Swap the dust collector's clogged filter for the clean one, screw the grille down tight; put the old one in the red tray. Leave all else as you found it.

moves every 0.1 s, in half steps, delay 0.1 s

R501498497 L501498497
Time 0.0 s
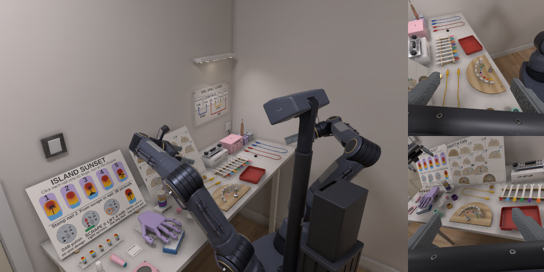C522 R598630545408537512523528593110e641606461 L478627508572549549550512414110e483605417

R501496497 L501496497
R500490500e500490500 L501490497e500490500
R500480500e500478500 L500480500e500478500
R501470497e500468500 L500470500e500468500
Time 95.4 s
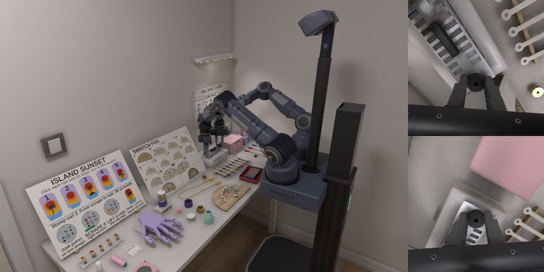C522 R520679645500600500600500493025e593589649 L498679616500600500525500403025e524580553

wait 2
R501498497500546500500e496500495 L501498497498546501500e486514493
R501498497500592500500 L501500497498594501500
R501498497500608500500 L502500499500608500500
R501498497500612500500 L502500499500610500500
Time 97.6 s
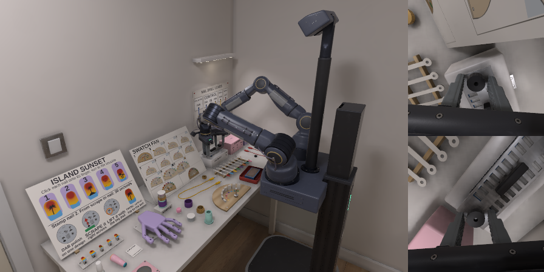C522 R520679645500600500401500486036e585577633 L498679616500600500456500590036e511592544

R502500499500454500500 L501500497500452500500
R502500499500412500500e510516526 L502498499501412502500e507494506
R502498499500392500500 L502498499501394502500
R502498499500390500500 L502498499500390500500
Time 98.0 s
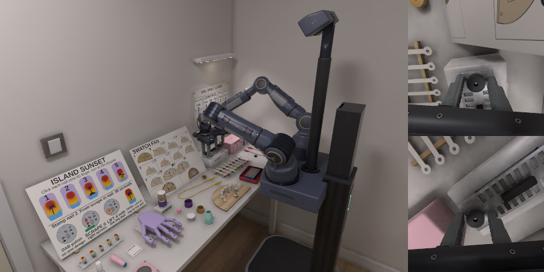C522 R520679645500600500412500453036e586578635 L498679616500600500428500569036e512591544

R502498499500388500500 L502498499500388500500
R502498499500390500500 L501498497500390500500
R501498497501390502500 L501498497500390500500
R502500499501392502500e511522524 L502498499501390502500
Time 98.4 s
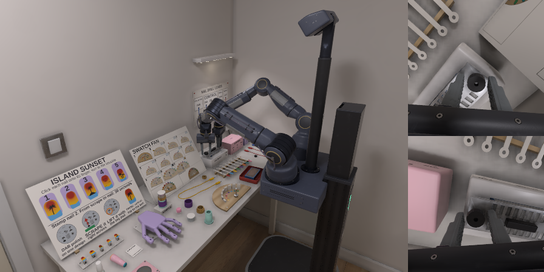C522 R520679645500600500476500403036e589581640 L498679616500600499400500492036e515587547

R504500498500390500500 L502498499501388502500
R502498499500392500500 L502498499502392499500e511492510
R501498497500390500500 L501498497502390499500
R501500497500392500500 L501498497500392500500
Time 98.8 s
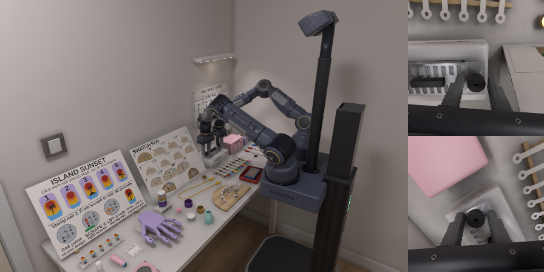C522 R521679645500600500556500417036e591585645 L498679616500600500439500421036e519583549

R501498497500390500500 L502498499500392500500
R502498499501398502500e505524517 L502498499500398500500
R502498499501436502500 L502498499500436500500
R502498499500480500500 L501498497500480500500
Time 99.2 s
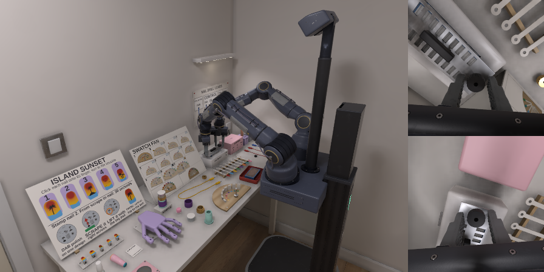C522 R520679645500600500599500484036e593589648 L498679616500600500516500401036e524581552

L501498497
R499498498500500500464 L501500497500500500464
hold
R501500497
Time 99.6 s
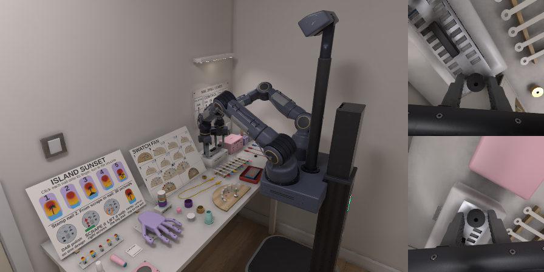C522 R520679645500600500600500493036e593590649 L498679616500600500525500403036e524580553

hold
hold
hold
R501500497500508500500 L501498497500508500500
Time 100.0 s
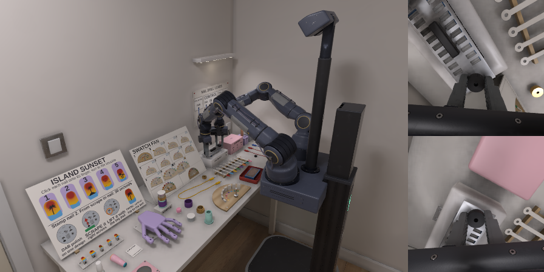C522 R520679645500600500600500493025e593590649 L498679616500600500525500403026e524580553

R501500497500546500500 L501498497500548500500
R501500497502588499500 L501498497500588500500
R501500497502608499500 L501498497500606500500e474518485
R501500497500610500500 L502498499500610500500
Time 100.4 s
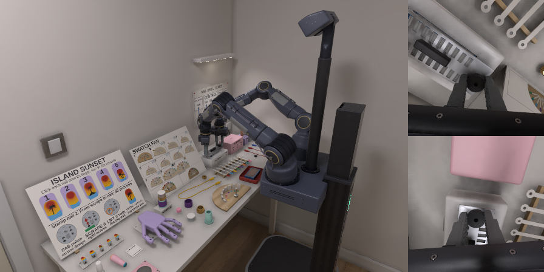C522 R521679645500600500587500451025e592588647 L498679616500600500481500402026e522581552

R501500497500612500500e492490486 L502498499500612500500
R501500497500612500500 L502498499500610500500
R499500498501610502500 L502498499500610500500
R499500498501608502500 L502498499500610500500
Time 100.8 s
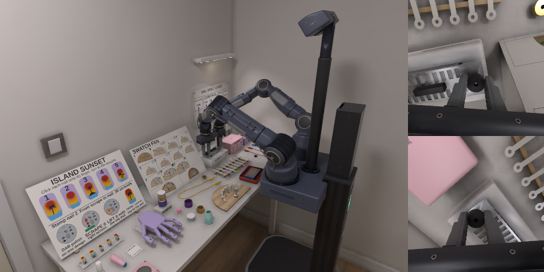C522 R521679645500600500521500402025e591584644 L498679616500600500414500449026e518585548

R499500498500610500500 L502498499500610500500
R499500498500610500500 L502498499500608500500
R499500498501610502500e487490482 L502498499500610500500e481524491
R500500500501610502500 L502498499499612498500
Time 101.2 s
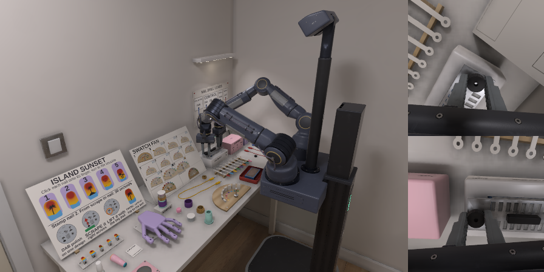C522 R521679645500600500442500419025e588580639 L498679616500600500404500529026e514588546

R500500500500610500500 L502498499500610500500
R500500500500604500511 L502498499500602500510
R500500500502566499500 L504498498500564500500
L504498498500524500500
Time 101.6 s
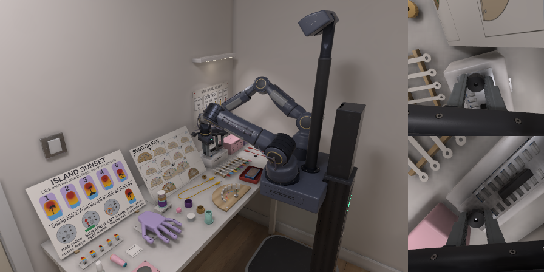C522 R520679645500600500402500482025e586577634 L498679616500600500452500588026e511592543

hold
R502500499500500500500
hold
hold
hold
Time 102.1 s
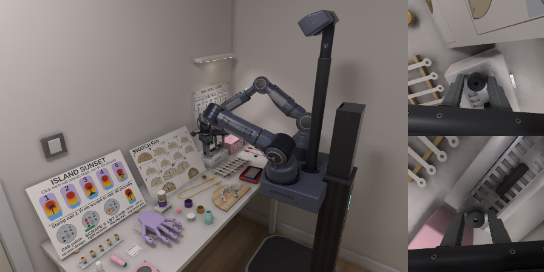C522 R520679645500600500401500486036e585577633 L498679616500600500456500590036e511592543

hold
hold
R504498500
hold
R502498499
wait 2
R502498499500452500500 L502500499500454500500
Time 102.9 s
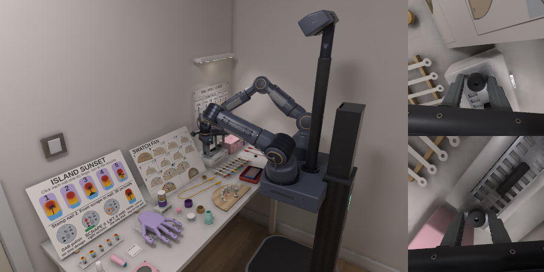C522 R521679645500600500401500486036e585577633 L498679616500600500456500590036e511592543

R502498499500406500500 L502500499500406500500e508494508
R503500501500390500500 L502498499500390500500
R502500499500390500500e513520529 L502498499500388500500
R501498497500390500500 L502496499500390500500
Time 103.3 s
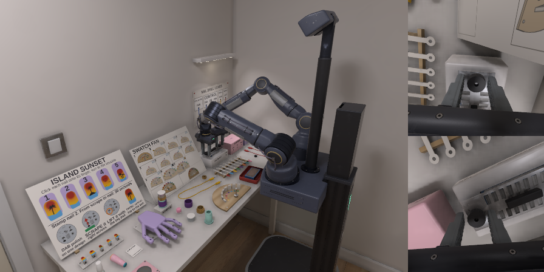C522 R521679645500600500423500436036e587579636 L498679616500600500415500553036e512590544

R502498499500388500500 L501498497500388500500
R502498499500392500500 L501498497500390500500
R502500499500390500500 L502498499500390500500e514490511
R501500497500390500500 L502498499500392500500
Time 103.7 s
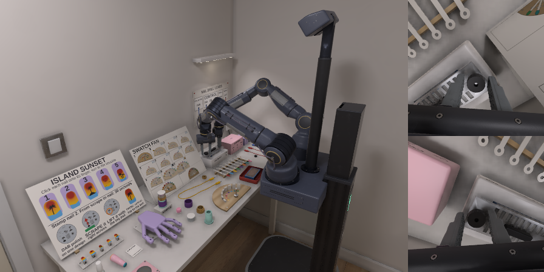C522 R521679645500600500496500400036e590582642 L498679616500600500404500472036e516586547

R501498497500390500500 L502498499500390500500
R502498499500390500500e510524522 L501498497501390502500
R502498499500392500500 L501498497501392502500
R502500499500392500500 L502498499500392500500
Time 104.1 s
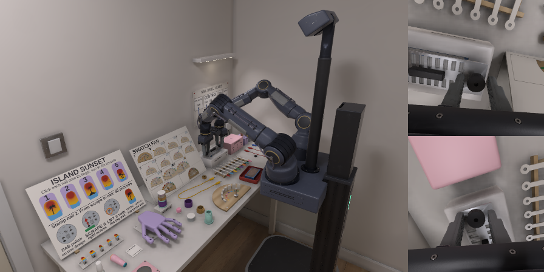C522 R521679645500600500572500431036e592586646 L498679616500600500457500410036e520583550

R501500497500398500500 L500498500500398500500e515496513
R501498497500436500500 L502498499500436500500
R501498497500478500500 L501500497500478500500
R501498497
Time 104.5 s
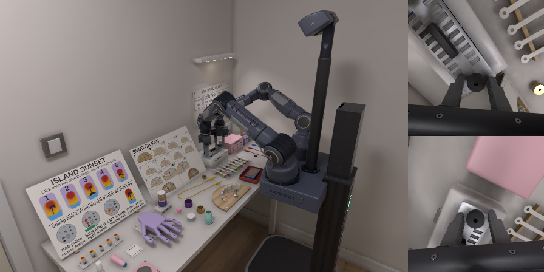C522 R521679645500600500600500491036e593590649 L498679616500600500523500403036e523581552

R502498499500500500464 L501498497500500500464
hold
hold
hold
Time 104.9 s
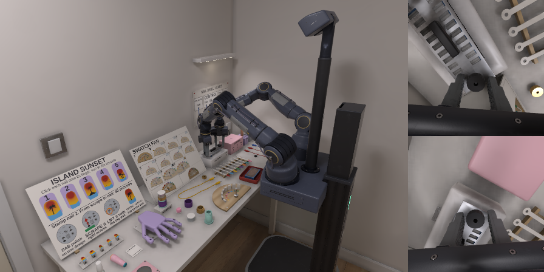C522 R521679645500600500600500493036e593590649 L498679616500600500525500403033e524581553

hold
hold
R503498497500508500500 L502500499500508500500
R503498497500548500500 L502500499500548500500
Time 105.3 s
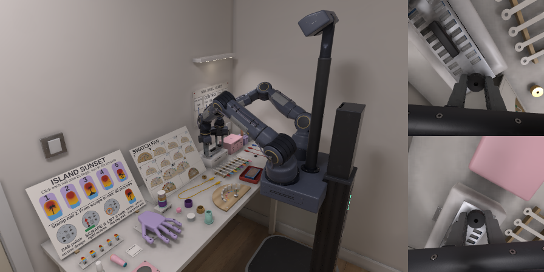C522 R521679645500600500600500493026e593590649 L498679616500600500524500403025e524581552

R503498497500588500500 L502500499500588500500
R501498497500608500500e492488488 L501500497500608500500
R501498497500612500500 L502500499500610500500
R501498497500610500500 L502500499499610498500
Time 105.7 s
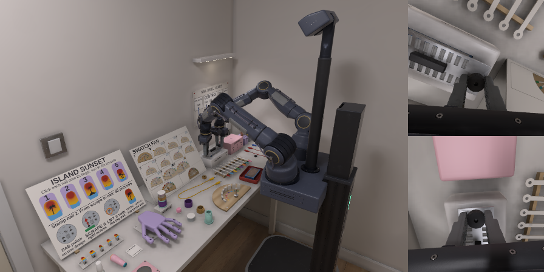C522 R521679645500600500575500434026e592587647 L498679616499600500460500408025e521582550

R501498497500610500500 L502500499499610498500
R502498499500612500500 L502500499500612500500e478524486
R502498499500608500500 L502500499500610500500
R500498500500610500500 L502500499500610500500
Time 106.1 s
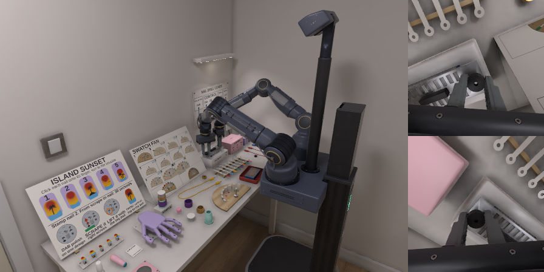C522 R521679645500600500501500400026e590583643 L498679616500600500405500467025e517586547

R500498500500612500500e487490482 L502500499500612500500
R500498500502610499500 L502500499499610498500
R500498500500610500500 L502500499499610498500
R501498502500610500500 L502500499500610500500
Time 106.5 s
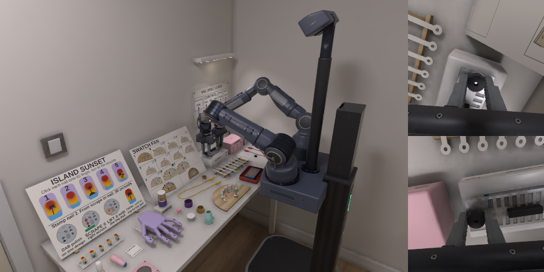C522 R521679645500600500426500433026e588580638 L498679616500600500413500550025e513589545

R501498502502600499510 L502500499500600500511e485522491
R503498501502566499500 L502500499500564500500
R503498501500524500500 L502500499500524500500
hold
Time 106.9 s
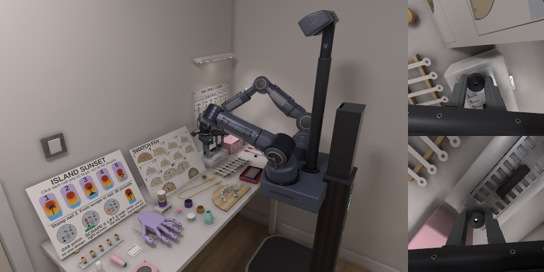C522 R521679645500600500401500486033e585577633 L498679616499600500455500589025e511593543

hold
hold
R501498497500492500500 L503498497500492500500
R502500499500454500500 L503498497500454500500
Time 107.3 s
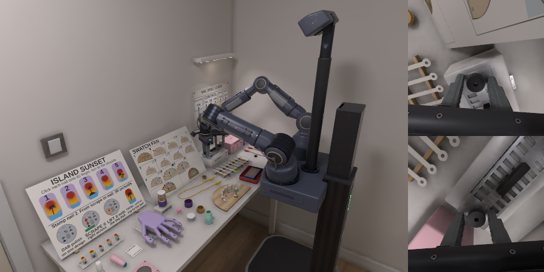C522 R521679645500600500401500485036e585577633 L498679616499600500455500589036e511593543

R502500499500412500500e510518526 L502498499500412500500
R502500499500394500500 L500498500500392500500
R502498499500390500500 L502498499500390500500
R502498499500388500500 L502498499501390502500
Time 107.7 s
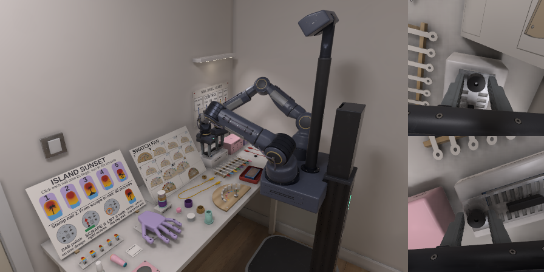C522 R520679645500600500430500429036e587579637 L498679616500600499410500544036e513590545

R502498499500390500500 L501498497501390502500e511488510
R502498499500392500500 L501498497500390500500
R501500497500392500500 L501498497500390500500
R502500499500390500500e511524524 L502498499500390500500
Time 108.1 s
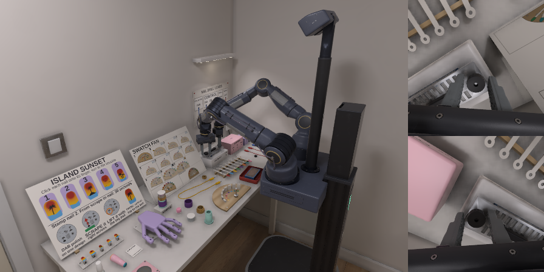C522 R521679645500600500506500400036e589582642 L498679616500600499407500462036e516586547

R502498499501390502500 L502498499500390500500
R502498499501392502500 L502498499501392502500
R501498497500390500500 L501498497501390502500
R501500497500388500500 L501498497500388500500e515494513
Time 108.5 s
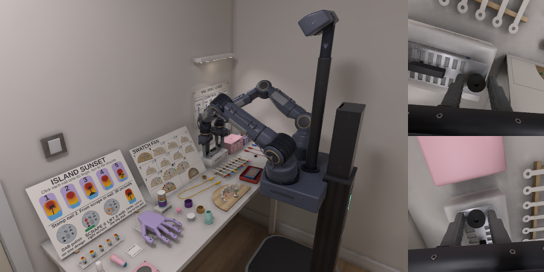C522 R521679645500600500578500437036e592586646 L498679616500600500465499406036e520583550

R501500497500396500500 L502498499500398500500
R502498499500436500500 L502498499500438500500
L501498497
L501500497501496502500
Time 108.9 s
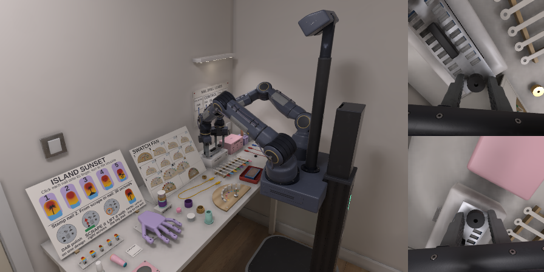C522 R521679645500600500600500493036e593590649 L498679616500600499524499403036e523581553

R501498497500500500464 L501500497501500502464
hold
hold
hold
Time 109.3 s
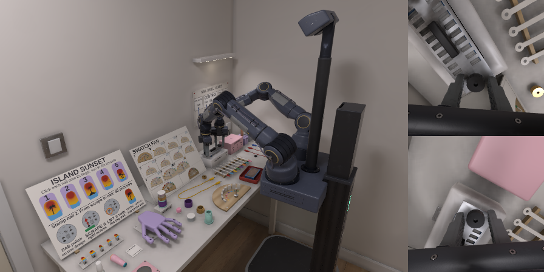C522 R521679645500600500600500493036e593590649 L498679616499600500525500403035e524580553

hold
hold
R504500498502508499500 L501498497500508500500
R504500498502546499500e496500495 L501498497499546498500
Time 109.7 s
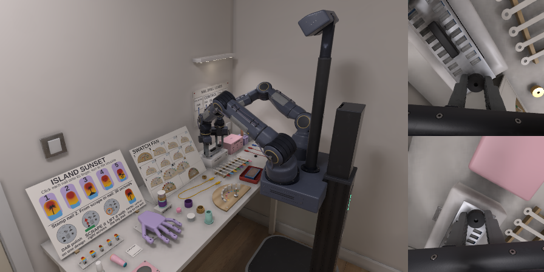C522 R520679645500600500600500492025e593590649 L498679616499600500524500403024e524580553

R504500498500588500500 L501498497499588498500
R501500497500608500500 L501498497499606498500
R501500497500612500500 L501498497499610498500
R502498499500610500500 L502498499499610498500
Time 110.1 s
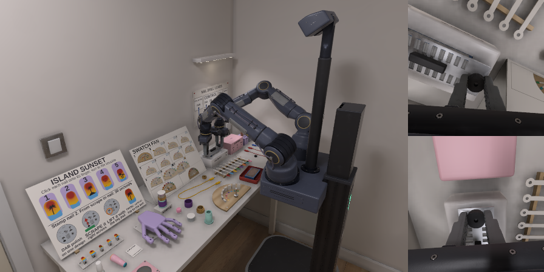C522 R521679645500600500575500433025e592587647 L498679616500600500460500408024e521582550

R502498499500610500500e489490485 L502498499499610498500e477522488
R502498499500612500500 L502498499500612500500
R502498499500612500500 L502498499500610500500
R502498499500612500500 L502498499500610500500
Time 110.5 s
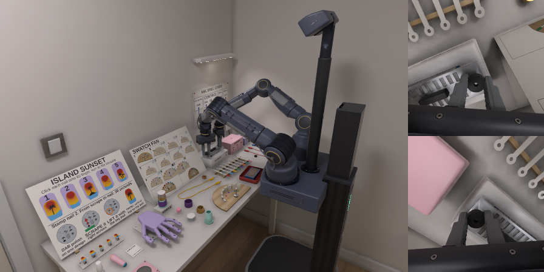C522 R521679645500600500501500400025e590583643 L498679616500600500405500468024e516586547

R500498500500610500500 L502498499500612500500
R500498500500610500500 L502498499500612500500e481526491
R500498500500604500500 L502498499500606500500
R503498501502568499500 L502498499500568500500
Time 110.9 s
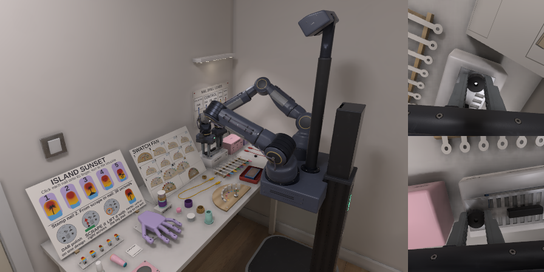C522 R521679645500600500428500430024e588580638 L498679616500600500411500546024e513589545

L502498499500528500500
hold
R502498499500506500500
R502498499500512500500e500506504 L502498499500512500500
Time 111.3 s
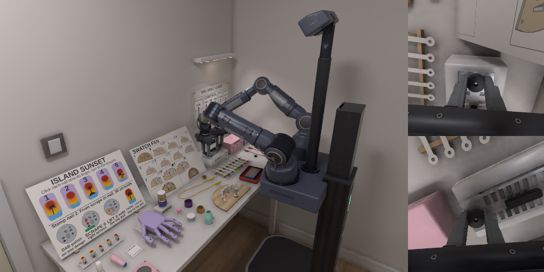C522 R521679645500600500417500445024e587579636 L498679616500600500422500562025e512591544

R502498499500550500500 L502498499500550500500
R502498499500586500500 L502498499500586500500
R503498501500566500500 L501498497500564500500
R502498499500528500500 L501498497500526500500
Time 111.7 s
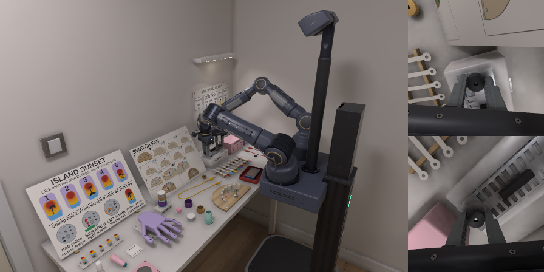C522 R520679645500600500402500480026e586578634 L498679616500600500451500587026e511592544

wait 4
L504498498
hold
hold
R502498499502502499518 L504498498500498500519
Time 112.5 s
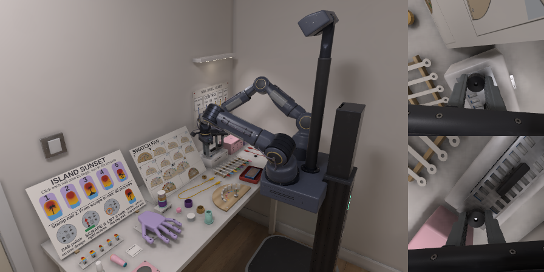C522 R520679645500600500401500485026e586577634 L498679616500600500456500590025e511592543

hold
R502498499500500500500
hold
hold
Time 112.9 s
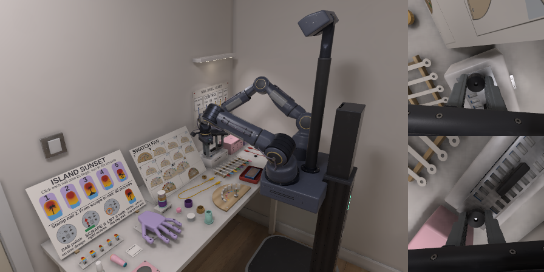C522 R520679645500600500401500486030e586577633 L498679616500600500456500590033e511592543

hold
hold
hold
R504494498 L502492499
R504484498 L502484499
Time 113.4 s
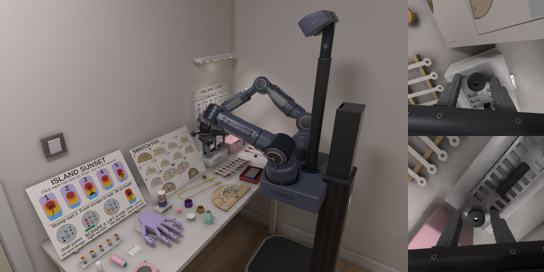C522 R521679645500600500401500486044e586578633 L499679616500600500455500589044e511592543

R504466498501500502540 L503466497501500502540
R507446497501498502540 L505446491501500502540
R529438496504496505540 L510438474504496505540e500458461
R558448494509490511540 L520450445510490509540
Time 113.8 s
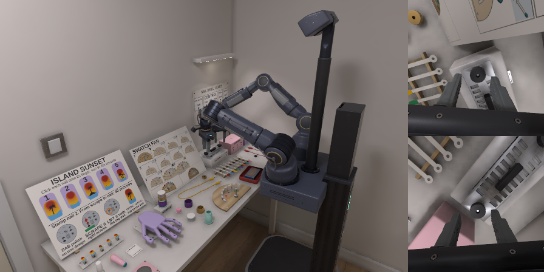C522 R522670645499600501401499485054e588573633 L499670615499600501455499589045e512588541

R577460492512486517540 L528460424516486512540
R588468491514484516535 L531466418517484514540
R589472493514484516500 L530472419516484512530
R589474493514484516500e592452481 L529474417517484510500
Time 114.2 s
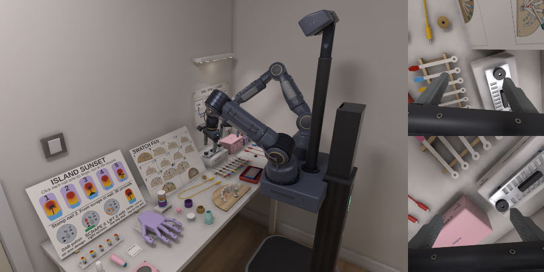C522 R539662644487599509404490473110e606558630 L505662598488599512446484583085e514572523

R582474492515486513500e585460480 L529474423516486511500
R573476492514488511500e575468476 L526476431515488509500
R557482495510490509500 L520482447511490506500
R538490496506494504500 L514490463506494504500
